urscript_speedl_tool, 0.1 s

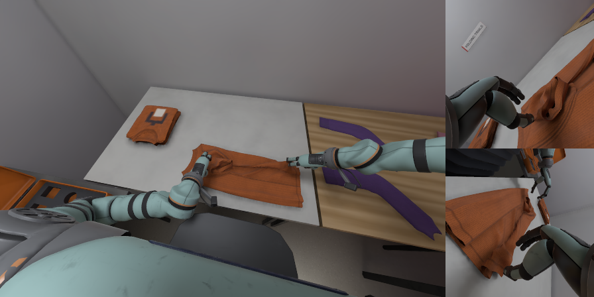R 275 511 250, 6 95 31, -98 0 19, 44, tips 13 11 104, 18 68 106, 4 68 105. L -69 512 256, 8 89 44, -17 45 -87, 31, tips 13 -18 104, 18 -61 105, 4 -61 105. Base. Head 12 52. Camera 1389, -2 84 54, 100 2 0

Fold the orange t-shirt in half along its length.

speedl(in_tool([-0.001, -0.006, -0.005, 0.00, 0.00, 0.00]), a=5) # right
rq_move(117) # right
set_thumb([0.000, 0.000, 0.000]) # right
set_index([0.000, 0.000, 0.000]) # right
set_middle([0.000, 0.000, 0.000]) # right
speedl(in_tool([0.000, 0.000, 0.000, 0.00, 0.00, 0.00]), a=5) # left
rq_move(145) # left
set_thumb([0.001, 0.027, -0.002]) # left
set_index([0.002, -0.024, 0.000]) # left
set_middle([0.000, -0.030, 0.000]) # left
set_base([0.000, 0.000, 0.00])
set_head([0.00, 0.00])
